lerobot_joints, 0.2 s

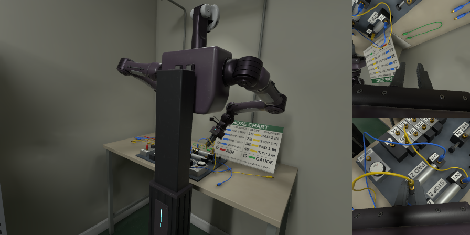R joints 63 17 -91 84 -69 11 13, 333 67 983, -45 38 -81, 64 77 0, 12. L joints 51 106 -75 121 -24 18 66, 430 348 1128, 50 -49 -71, 71 71 1, 24. Torso joints 912. Base. Camera -677 -467 1339, 77 62 -16, 63 -78 4
{"right_j1.pos": 63.5, "right_j2.pos": 16.7, "right_j3.pos": -90.6, "right_j4.pos": 83.9, "right_j5.pos": -69.4, "right_j6.pos": 10.7, "right_j7.pos": 13.3, "right_grip.pos": 11, "left_j1.pos": 50.9, "left_j2.pos": 106.3, "left_j3.pos": -75.4, "left_j4.pos": 120.7, "left_j5.pos": -24.2, "left_j6.pos": 17.9, "left_j7.pos": 65.6, "left_grip.pos": 21, "t1.pos": 911.7, "forward.pos": 0.0, "left.pos": 0.0, "turn_left.pos": 0.0}

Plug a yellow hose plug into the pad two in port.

{"right_j1.pos": 61.5, "right_j2.pos": 15.6, "right_j3.pos": -92.5, "right_j4.pos": 80.5, "right_j5.pos": -67.4, "right_j6.pos": 9.5, "right_j7.pos": 11.2, "right_grip.pos": 0, "left_j1.pos": 50.9, "left_j2.pos": 106.3, "left_j3.pos": -75.5, "left_j4.pos": 120.7, "left_j5.pos": -24.2, "left_j6.pos": 18.0, "left_j7.pos": 65.5, "left_grip.pos": 21, "t1.pos": 911.7, "forward.pos": 0.0, "left.pos": 0.1, "turn_left.pos": 0.0}
